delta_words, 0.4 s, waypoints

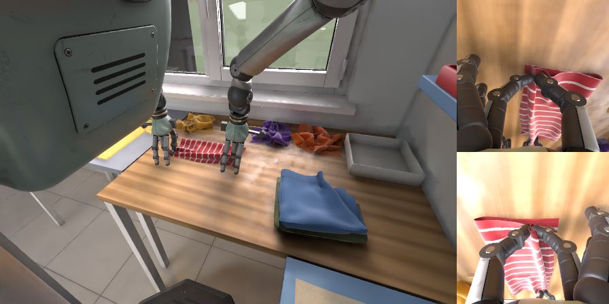R 5 458 621, -8 100 4, -28 1 -96, 0, tips 0 -11 146, 23 77 145, 0 5 148, -23 89 140. L -245 458 677, 10 99 -3, 29 0 96, 0, tips 0 11 145, 23 -78 145, 0 -5 147, -23 -77 145. Base. Camera 482, -3 58 82, 100 5 0

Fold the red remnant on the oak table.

R right 2 down 6 away 6t500532480i500500500m500455462r500501499 L right 3 down 5 away 5t500468480i500500500m500544466r500500499 B500500500
